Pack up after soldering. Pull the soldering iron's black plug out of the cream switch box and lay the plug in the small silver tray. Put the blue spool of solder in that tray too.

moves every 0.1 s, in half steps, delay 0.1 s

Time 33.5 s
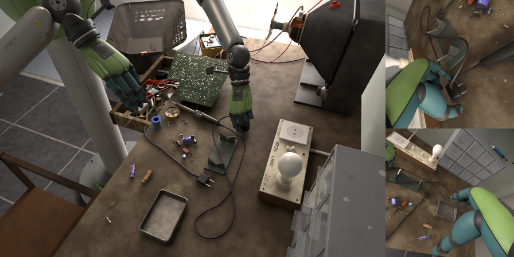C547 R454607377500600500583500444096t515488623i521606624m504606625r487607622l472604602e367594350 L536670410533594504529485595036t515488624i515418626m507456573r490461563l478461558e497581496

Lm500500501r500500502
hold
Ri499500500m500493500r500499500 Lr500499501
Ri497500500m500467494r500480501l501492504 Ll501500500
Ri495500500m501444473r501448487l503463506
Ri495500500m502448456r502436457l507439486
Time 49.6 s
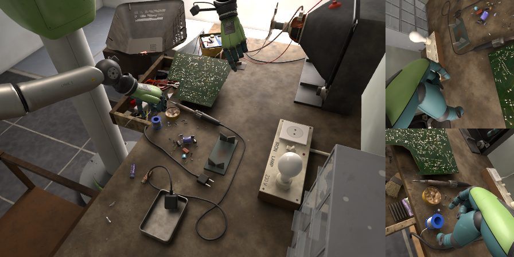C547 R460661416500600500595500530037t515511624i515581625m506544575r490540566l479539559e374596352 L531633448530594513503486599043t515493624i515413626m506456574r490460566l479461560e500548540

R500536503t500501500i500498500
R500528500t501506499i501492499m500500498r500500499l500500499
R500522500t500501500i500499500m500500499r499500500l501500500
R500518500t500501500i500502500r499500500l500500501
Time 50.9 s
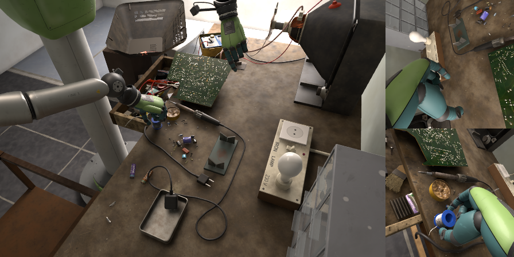C547 R460672416500600500595500530020t515522624i515571625m506544574r490540566l478539560e374601355 L531633448530594513503486599043t515493624i515413626m506456574r490460566l479461560e500548540

Rt500504500i500496500
Rt500504500i500496500
Rt500504500i500496500
Rt500504500i500496500
Rt500503499i500497499r500500499
Rt501509498i501491498m500500498r500500497l501500498
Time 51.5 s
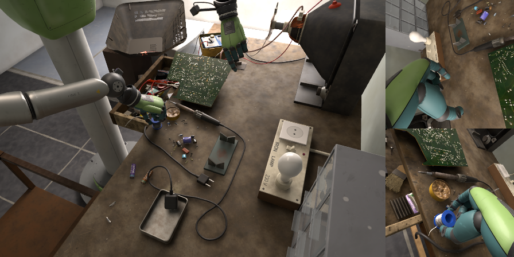C547 R460672416500600500595500530014t515526625i515568626m506544574r490540566l478539560e374601355 L531633448530594513503486599043t515493624i515413626m506456574r490460566l479461560e500548540

Rt501515495i502485495m500500497l501500497
Rt501516495i502484495r500500497
Rt501517495i502483495m500500497r500500497l501500497
Rm500500497r500500497
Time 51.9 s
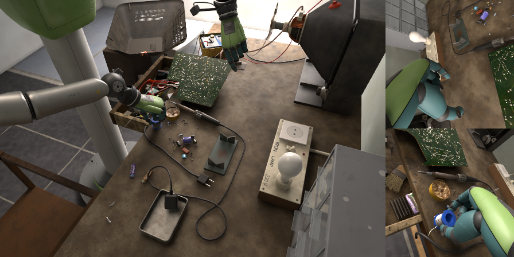C547 R460672416500600500595500530012t515528624i515566625m506544572r490540563l479539557e374601355 L531633448530594513503486599043t515493624i515413626m506456574r490460566l479461560e500548540

Rm500500497r500500497l500500498
Rm500500497r500500497l500500498
R500498500
R500488497m500500497r500501497l500501498
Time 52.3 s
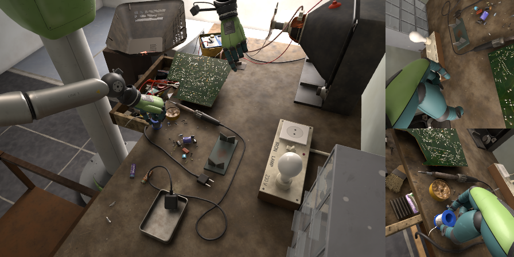C547 R460672416500600500596500530012t515528624i515566625m506544568r490540560l479539554e374601355 L531633448530594513503486599043t515493624i515413626m506456574r490460566l479461560e500548540

R501476493e503480490
R503468484m500500497l500501498
R505464470
R506464450500502500500m500501498r500501499l500501499
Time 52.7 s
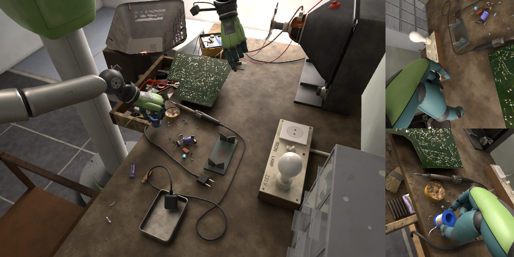C547 R460665412500600500596500530012t515528624i515566625m507544565r490541557l479541552e373596352 L531633448530594513503486599043t515493624i515413626m506456574r490460566l479461560e500548540

R510462433500506500500
R512466415500518500500
R513470405500528500500m500500499r499501499l500501499
R512476400500532500500
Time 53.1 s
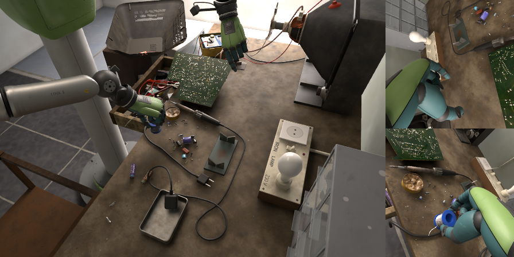C547 R463659398500600500598500520013t515528624i515566625m507545563r490542557l478541552e370590348 L531633448530594513503486599043t515493624i515413626m506456574r490460566l479461560e500548540

R515480400500532500500e479476487
R515484397500532500500
R515488394500532500500
R513492395500532500500
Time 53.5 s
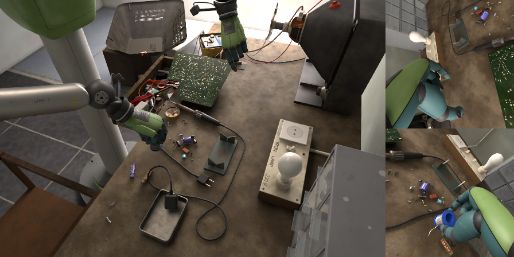C547 R466655375500600500600500496012t515528624i515566625m507545563r490542556l478542551e365586346 L531633448530594513503486599043t515493624i515413626m506456574r490460566l479461560e500548540

R512494397498532499500
R512496397498532499500
R513500395499534502500
R513502398500532500500e514494499
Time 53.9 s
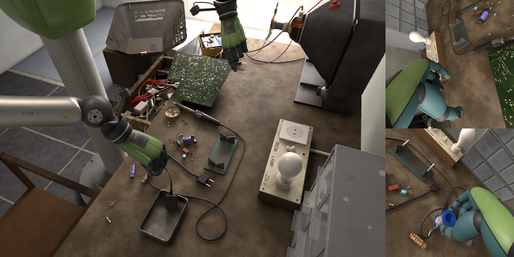C547 R469654350500600500595500469012t515528624i515566625m507545563r490542556l478542551e364585345 L531633448530594513503486599043t515493624i515413626m506456574r490460566l479461560e500548540

R511506404500530500500e516494500
R506508416498526499500
R507510427498522499500t500516496r500501500
R504514440499516502500
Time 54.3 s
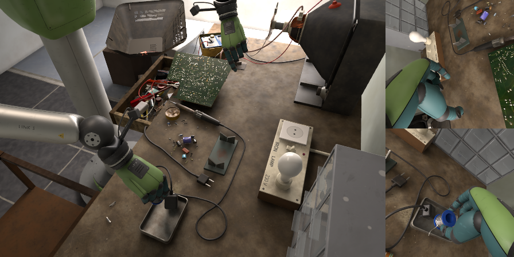C547 R471655332500600500588500452012t515528624i515566625m507545563r490542556l478542551e366584345 L531633448530594513503486599043t515493624i515413626m506456574r490460566l479461560e500548540

R502516452499512502500
R502516467
R498514477
R498508490
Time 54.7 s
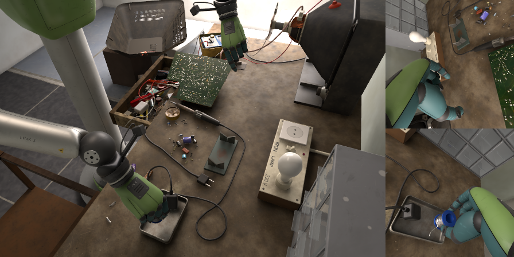C547 R471659323500600500584500446012t514528624i515566625m507545563r490543556l478542551e369585347 L531633448530594513503486599043t515493624i515413626m506456574r490460566l479461560e500548540

hold
hold
R502508501
R503516503
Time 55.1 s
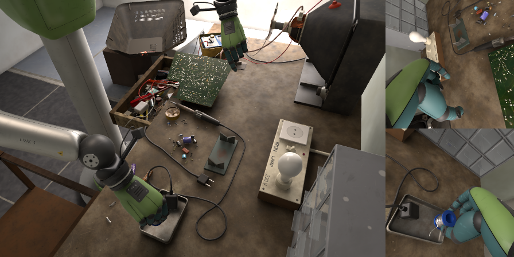C547 R471659322500600500584500446012t514528624i515566625m507545563r490543556l478542551e369586347 L531633448530594513503486599043t515493624i515413626m506456574r490460566l479461560e500548540

R504526501
R503530500498502499500
R500530500
R502526501
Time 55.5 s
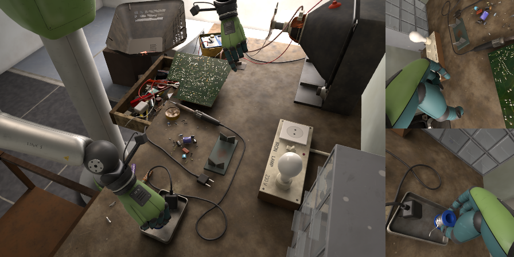C547 R472665322500600499584500445012t514528624i515566625m507545563r490543556l478542551e371588348 L531633448530594513503486599043t515493624i515413626m506456574r490460566l479461560e500548540

R503520500
R500516500
R500514500
R500510500
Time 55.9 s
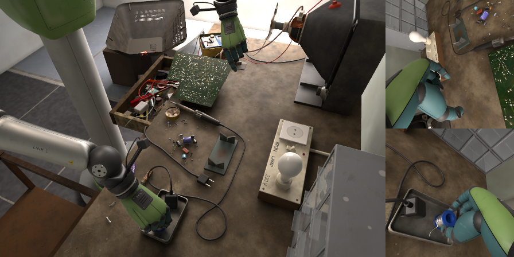C547 R472670322500600499584500445012t514528624i515566625m507545563r490543556l478542551e372591350 L531633448530594513503486599043t515493624i515413626m506456574r490460566l479461560e500548540

R500506500
hold
hold
Rt501512497i502488497
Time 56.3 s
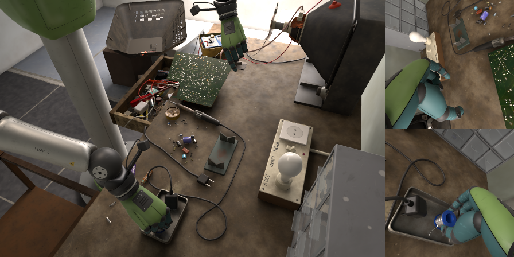C547 R472671322500600499584499445012t514528624i515566625m507545563r490543556l478542551e373592350 L531633448530594513503486599043t515493624i515413626m506456574r490460566l479461560e500548540

Rt501504499i501496499
R500498500t500499500i500501500
Rt500499500i500501500
Rt500498500i500501500
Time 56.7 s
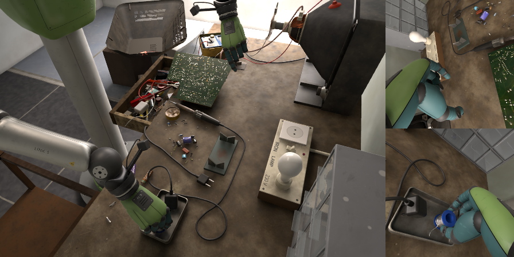C547 R472671322500600499584500445015t514527624i515568625m507545563r490543556l478542551e373592350 L531633448530594513503486599043t515493624i515413626m506456574r490460566l479461560e500548540

Rt500498500i500502500
Rt500494500i500506500m500500502r500499501l500499501
Rt500490500i500510500m500499506r500500503
Ri500508500r500499504l500499504
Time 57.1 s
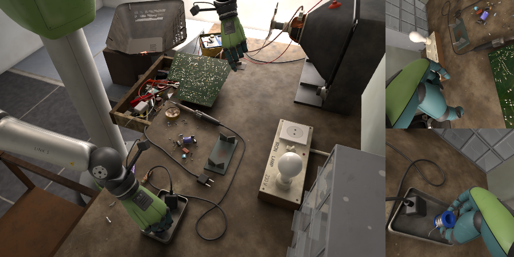C547 R472671322500600499584499445023t514521624i515574625m507544565r490542557l478541551e373592350 L531633448530594513503486599043t515493624i515413626m506456574r490460566l479461560e500548540

Rt501494500m500500506r500497504l501498506
Rm500500506r500498506
Rl501500503
Rr500500504l500500502
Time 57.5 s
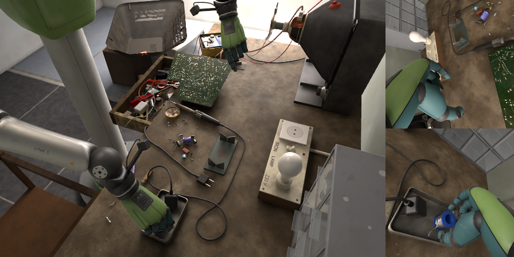C547 R472671322500600499584499445031t515515624i515578625m507544572r490540563l478539557e373592350 L531633448530594513503486599043t515493624i515413626m506456574r490460566l479461560e500548540

Rm500500502l500500502
Rr500500502
R500498500
R500496500
R500492500
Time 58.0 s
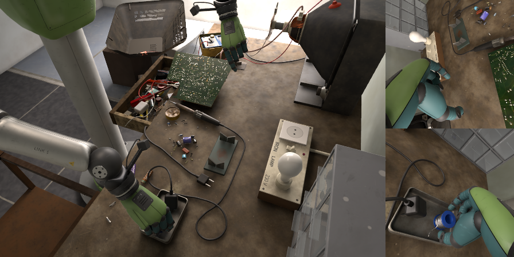C547 R472670322500600499584500445031t515515624i515578625m507544574r490540566l478540559e373592350 L531633448530594513503486599043t515493624i515413626m506456574r490460566l479461560e500548540

R500490500e500488494
R500480500
R499468502t500497500i500503500
R495448503t500493500i500508500
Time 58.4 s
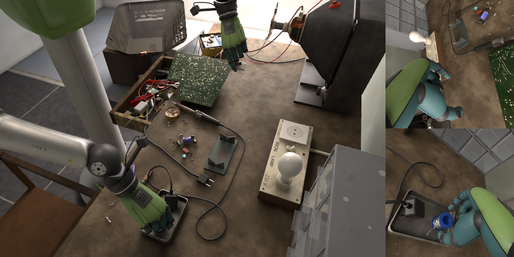C547 R472666323500600499584499445031t515515624i515579625m507544574r490540566l478540559e372589348 L531633448530594513503486599043t515493624i515413626m506456574r490460566l479461560e500548540

R491432508t500493500
R483422514
R477420520
R471432525e460464482
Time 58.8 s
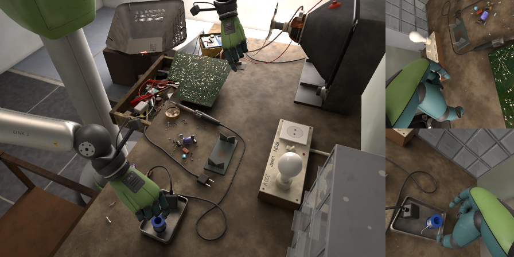C547 R469652325500600499584499445041t515508624i515586625m507544574r490540566l478540559e367584345 L531633448530594513503486599043t515493624i515413626m506456574r490460566l479461560e500548540

R469446526
R475466523
R483478517
R491492508
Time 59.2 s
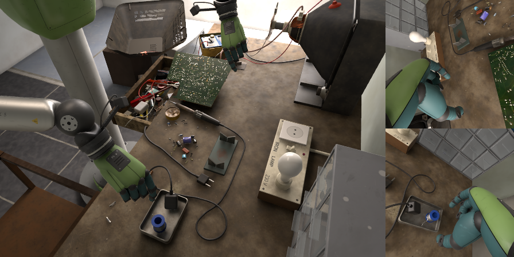C547 R463641330500600499584499445042t515508624i515586625m507544574r490540566l478540559e358578342 L531633448530594513503486599043t515493624i515413626m506456574r490460566l479461560e500548540

hold
hold
R500500500
hold
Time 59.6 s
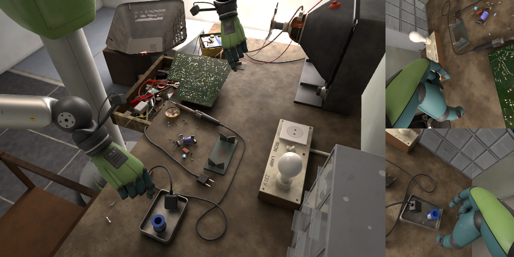C547 R462641331500600499584500445042t515508624i515586625m507544574r490540566l478540559e357577342 L531633448530594513503486599043t515493624i515413626m506456574r490460566l479461560e500548540

hold
hold
hold
hold
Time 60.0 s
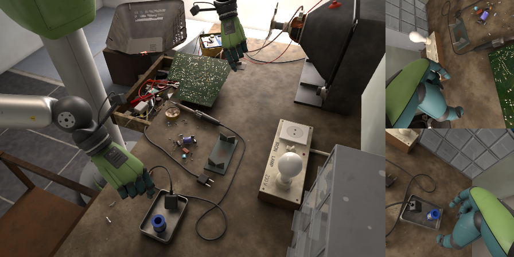C547 R462641331500600499584500445042t515508624i515586625m507544574r490540566l478540559e357577342 L531633448530594513503486599043t515493624i515413626m506456574r490460566l479461560e500548540

done
